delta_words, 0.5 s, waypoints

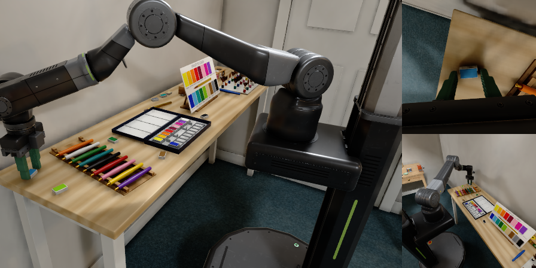R -429 477 670, 0 100 1, 7 -1 100, 41. Base. Camera 497, 3 45 89, 100 -7 0

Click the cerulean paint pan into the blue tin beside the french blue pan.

R up 1 close 40
